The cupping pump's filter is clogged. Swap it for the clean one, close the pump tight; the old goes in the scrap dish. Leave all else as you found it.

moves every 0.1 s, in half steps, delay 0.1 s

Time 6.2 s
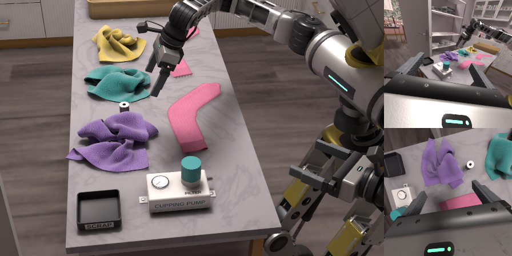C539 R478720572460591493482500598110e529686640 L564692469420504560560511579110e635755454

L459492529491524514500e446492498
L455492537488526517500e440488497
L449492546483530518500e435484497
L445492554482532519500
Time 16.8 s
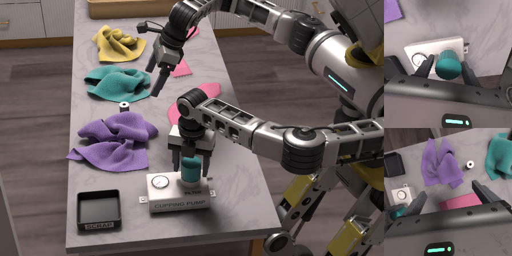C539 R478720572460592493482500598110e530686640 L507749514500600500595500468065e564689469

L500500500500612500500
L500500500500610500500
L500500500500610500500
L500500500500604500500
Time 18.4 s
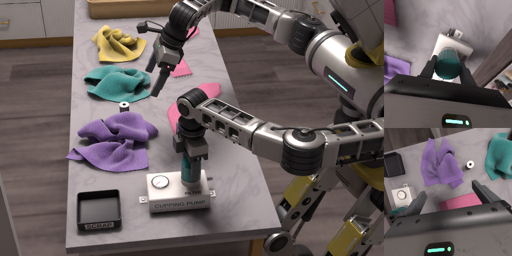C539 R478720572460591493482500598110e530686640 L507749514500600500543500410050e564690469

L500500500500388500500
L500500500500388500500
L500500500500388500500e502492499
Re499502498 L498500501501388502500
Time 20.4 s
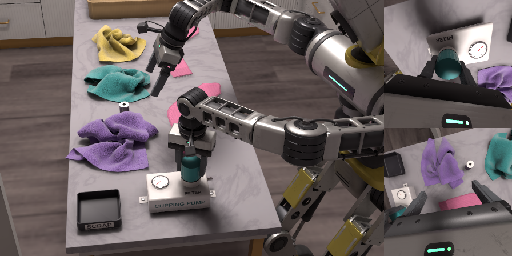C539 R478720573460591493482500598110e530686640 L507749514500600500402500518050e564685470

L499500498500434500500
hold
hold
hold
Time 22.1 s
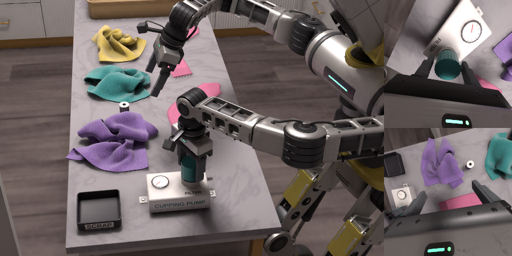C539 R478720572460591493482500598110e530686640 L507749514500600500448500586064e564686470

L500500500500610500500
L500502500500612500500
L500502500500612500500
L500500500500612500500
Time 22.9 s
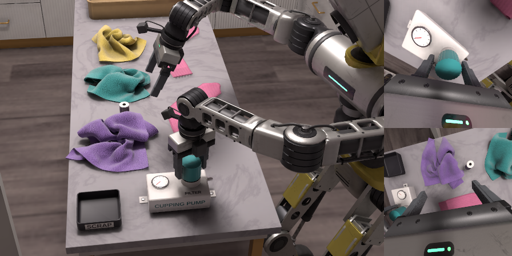C539 R478720572460592493482500598110e530686640 L507749514500600500588500547064e564688469

L500500500500612500500
L500500500500612500500
L500500500500610500500
L500500500500610500500
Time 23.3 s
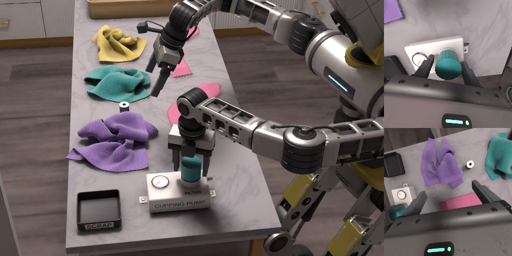C539 R478720572460592493482500598110e530686640 L507749514500600500594500467064e564689469

L500500500500612500500
L500500500500612500500
L500500500500610500500
L500500500498586501500
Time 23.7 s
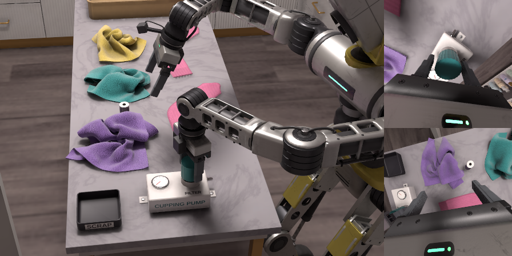C539 R478720572460591493482500598110e530686640 L507749514500600500541500409064e564689469

L500500500498544501500
hold
hold
L500500500500500500460
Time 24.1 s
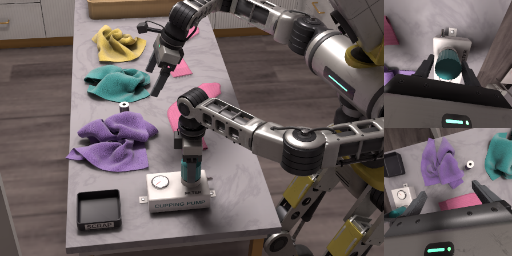C539 R478720572460591493482500598110e530686640 L507749514500600500502500400064e564690469

L500500500500500500460
L500500500500500500460
L500500500500500500490
L500500500500474500490
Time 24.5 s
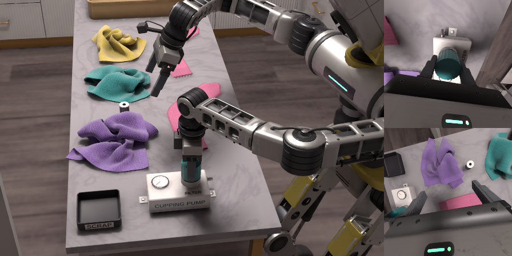C539 R478720572460592493482500598110e530686640 L507749514500600500502500400051e564690469

L500500500500432500490
L500500500500400500500
L500500500502390499500
L500500500502390499500
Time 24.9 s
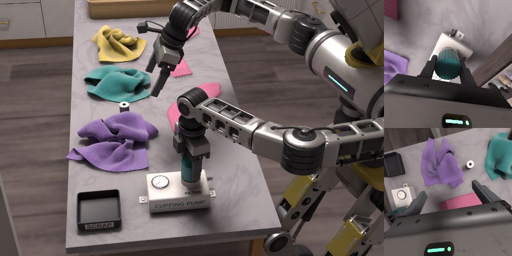C539 R478720572460591493482500598110e530686640 L507749514500600500552500415051e564689469

L500500500500390500500
L500500500500388500500
L500500500500388500500
L498500501501388502500
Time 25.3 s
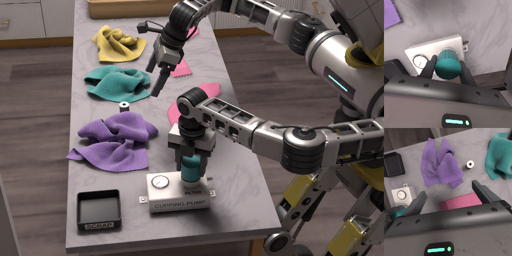C539 R478720572460591493482500598110e530686640 L507749514500600500598500479051e564689469

L498500501501388502500
L498500501501388502500
L498500501501390502500e498492501
L498500501501390502500
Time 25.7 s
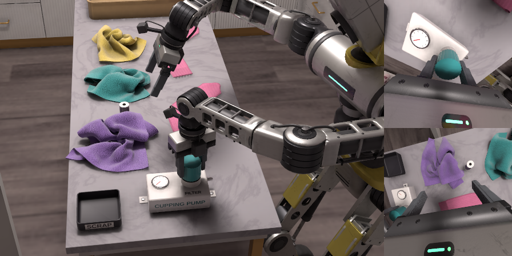C539 R478720572460591493482500598110e530686640 L507748514500600500582500557051e564689469

L498500501501388502500
L498500501500388500500
L497500500500388500500
L497500500500388503500
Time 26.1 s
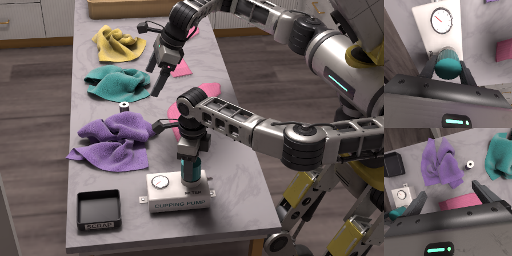C539 R478720572460591493482500598110e530686640 L508748514501600500514500599051e564687470

L497500500498388501500
L497500500500390500500
L497500500500390500500
L497500500498388501500
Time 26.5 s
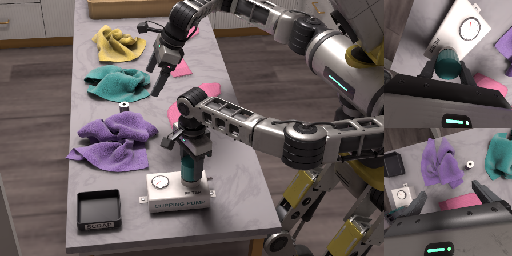C539 R478720572460591493482500598110e530686640 L507748514500600500438500579051e564686469

L499500498498388501500
L499500498500388500500
L499500498500388500500
L499500498500414500500e500490503
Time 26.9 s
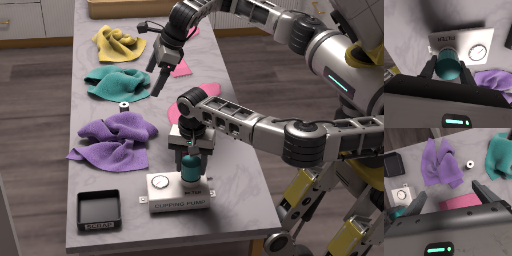C539 R478720573460591493482500598110e530686640 L507748514500600500400500508051e564685469

L499500498500456500500
hold
hold
hold
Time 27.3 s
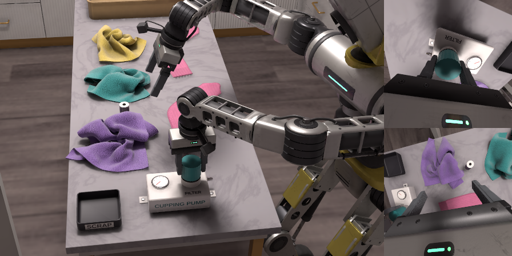C539 R478720573460591493482500598110e530686640 L507748514500600500402500479051e564684470

L499500498500500500514
hold
hold
hold
L501500502500526500500
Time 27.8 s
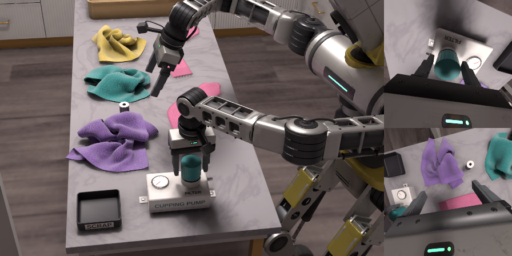C539 R478720572460591493482500598110e530686640 L507748513500600500402500478065e564684470

L501500502500568500500
L500500500500600500500
L500500500500610500500
L500500500500612500500
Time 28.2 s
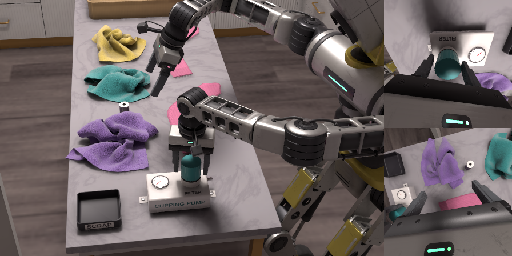C539 R478720572460591493482500598110e530686640 L507748514500600500402500521065e564685470

L500500500498612501500
L500500500498610501500
L500500500500610500500
L500500500500612500500
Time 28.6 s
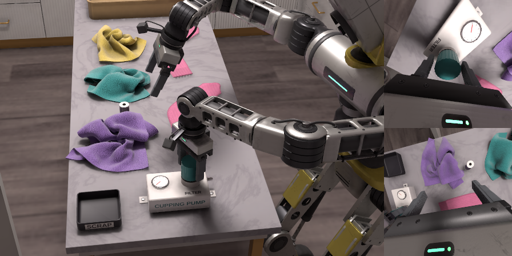C539 R478720572460592493482500598110e530686640 L507748514500600500448500585065e564686469

L500500500500612500500
L500500500500610500500
L500502500500610500500
L500502500500612500500
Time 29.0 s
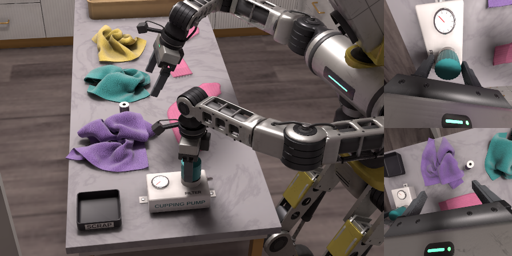C539 R478720572460591493482500598110e530686640 L507748514500600500527500596065e564687469

L500500500500612500500
L500498500500610500500
L500500500500610500500
L500500500500612500500
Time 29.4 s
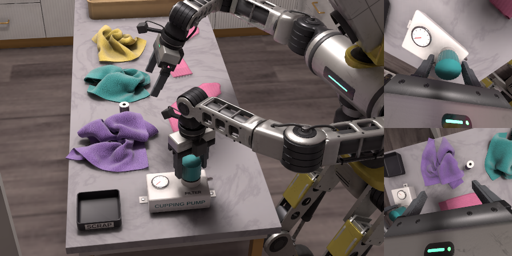C539 R478720572460592493482500598110e530686640 L507748514500600500588500547065e564688469

L500500500500612500500
L500500500500610500500
L500500500500610500500
L500500500500612500500
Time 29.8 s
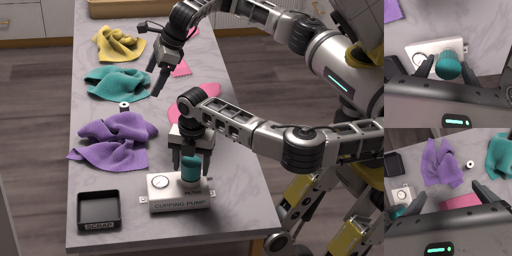C539 R478720572460592493482500598110e530686640 L507748514500600500595500467065e564689469

L500500500500612500500
L500500500500612500500
L500500500500610500500
L500500500500586500500
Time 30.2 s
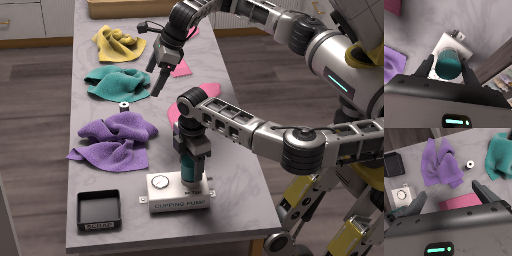C539 R478720572460591493482500598110e530686640 L507748514500600500541500409065e564689469

L499500498500544500500
hold
L500500500
L500500500500498500460
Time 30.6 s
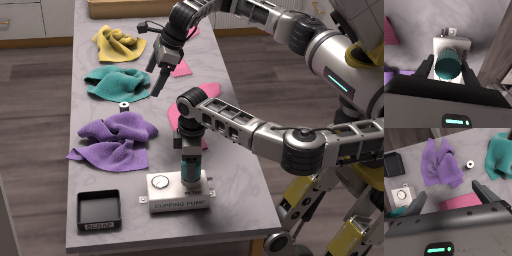C539 R478720572460591493482500598110e530686640 L507748514500600500502500400065e564690469

L500500500500500500460
L500500500498500501460
L500500500500500500490
L500500500500476500490
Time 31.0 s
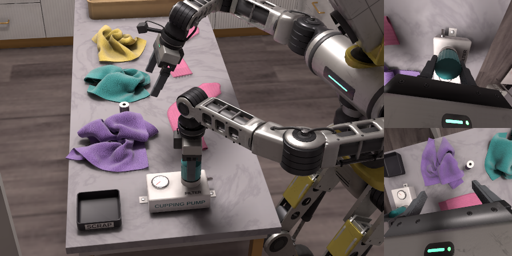C539 R478720572460592493482500598110e530686640 L507748514500600500502500400051e564690469

L500498500500432500490
L500496500500400500500
L500496500500390500500
L500494500500388500500
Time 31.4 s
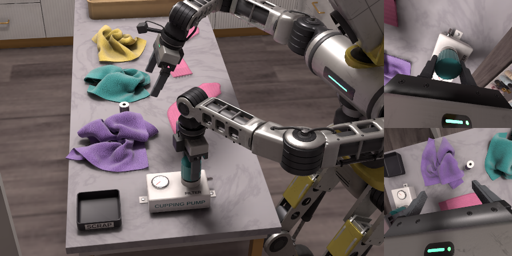C539 R478720572460592493482500598110e530686640 L507748514500600500543500410050e564689469

L500494500500388500500
L500492500500390500500
L500490500500390500500
L498490501500388500500
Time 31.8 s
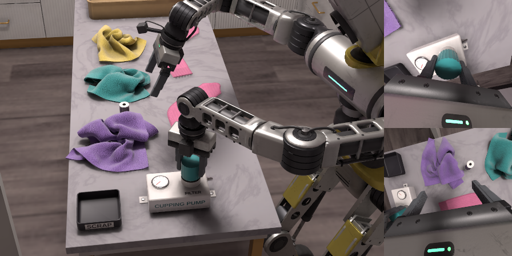C539 R478720572460592493482500598110e530686640 L507748514500600500595500469050e564689469

L498490501500388500500e501486502
L498490501500388500500e501486502
L498490501500388500500e501490502
L498490501500388500500e501492502
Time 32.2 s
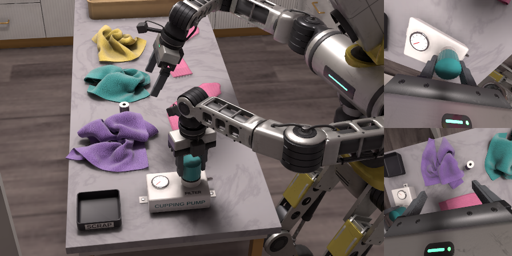C539 R478720572460592493482500598110e530685640 L507748514500600500588500548050e564687469

L498490501500388500500e501490502
L498490501500388500500e501490502
L498490501500388500500e501492502
L497490500500390500500e501490502
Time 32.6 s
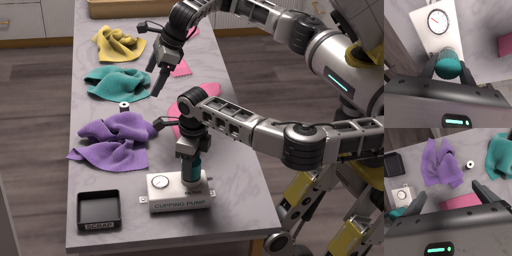C539 R478720572460592493482500598110e530686640 L508748514500600500524500597050e564687469

L497490500500390500500e501490502
L497490500500388500500e499488506
L497490500500388500500
L497490500500388500500
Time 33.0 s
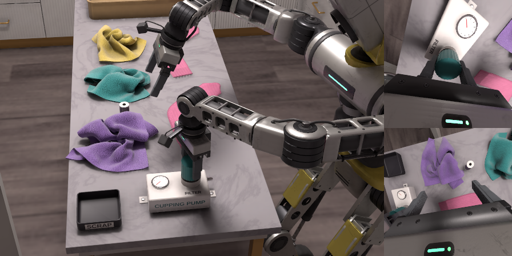C539 R478721572460592493482500598110e530686640 L508748514500600500446500584050e564685470

L497490500500388500500
L499490498500388500500
L500496500500388500500
L500502500500414500500
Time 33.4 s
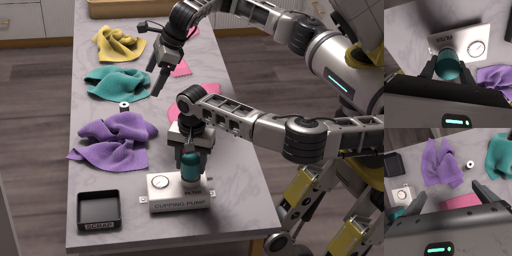C539 R478720572460591493482500598110e529686640 L507746514500600500402500518050e564683470

L500502500500458500500
L501502502500488500500
L501500502
hold
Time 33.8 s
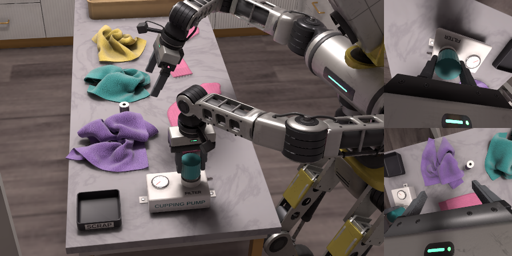C539 R478720572460592493482500598110e529686640 L507747514500600500402500479050e564683470

L500490500
L500472500
R504502489498498501496 L503448498
R513504470498492501500 L508428494
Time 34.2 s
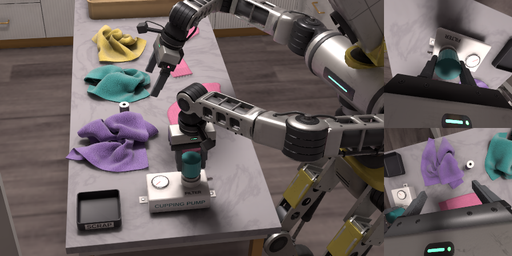C539 R478720572460592493482500598110e529686640 L507744514500600500402500479050e564681470

R525506446498484501492 L522434483499506506500
R536508425498478501500 L545456466499516516500
R544510409500474503490 L564478452498522524500
R547512399500470503500 L573488447497524525500
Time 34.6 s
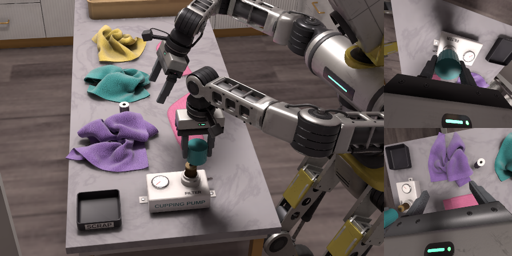C539 R483722562461591488472501596098e526686636 L512732510494600500401494484050e569673462

R548514398497470502491e466494445 L576492448497526525500
R548514398495470504500e468492441 L576492448494526525500
R548512398496470505491 L576492448492524523500
R548512398498470507500 L573492450491522522500
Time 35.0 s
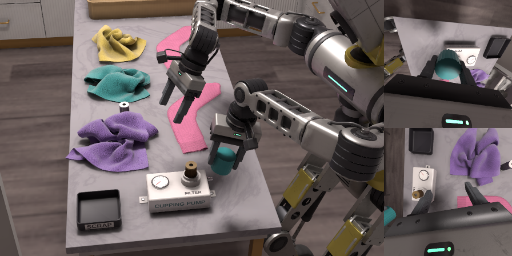C539 R493724541462590478452502588079e519685624 L528729499474597499403474503050e585668442

R546514402498470507491 L560492460492520519500
R542516410496472505500 L544494472495514514500
R533522427496478505497 L525498483498508507500
R521532452498486504500 L510500493
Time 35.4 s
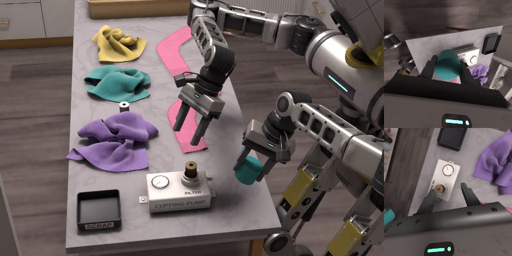C539 R504727520464588468434500575061e513686609 L541727490460592499409461517050e600668430

R512538476498494501500 L502500499
R504538492
R502528499 L501500502498500501500
R500512500 L500500500
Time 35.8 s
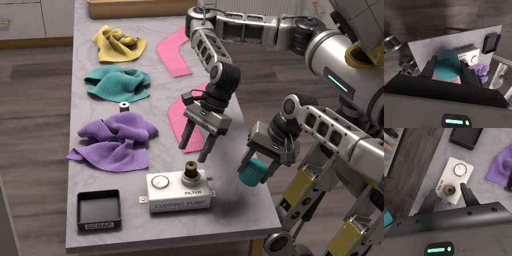C539 R507735513465587465430500571058e512690603 L542728489460592499410461519050e602669429

R500502500500500500497
R498500501500500500497
hold
hold
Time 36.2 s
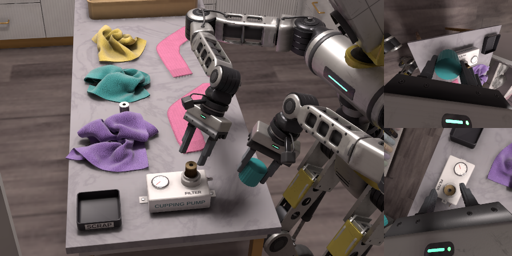C539 R507737513465587465430500571055e512691603 L542728489459591498410460519050e602669429

hold
R500516500e500500500
R500530500500500500494
R500536500
R500536500500500500497
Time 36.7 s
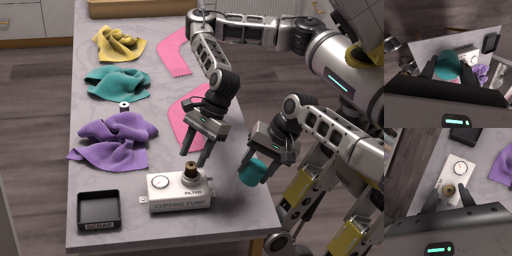C539 R507740513464587465430500571049e512692603 L542728489459591499410460519050e602669429

R500532500
R500526500
R500514500
hold
